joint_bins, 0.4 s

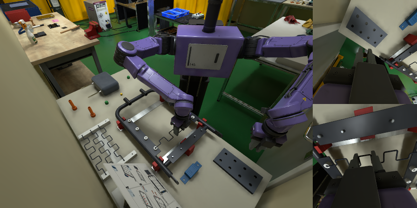R joints 107 33 59 107 -60 -77 41, 458 -106 90, 0 0 -100, 76 -64 0, 38. L joints 123 32 46 88 -36 -82 48, 560 201 182, 0 0 -100, -26 -97 0, 15. Torso joints 755. Base. Camera 901 -149 750, -68 -12 -73, -15 99 -2

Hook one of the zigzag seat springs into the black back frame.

129 128 128 129 129 127 128 144 128 128 128 129 128 128 128 0 128 128 128 128
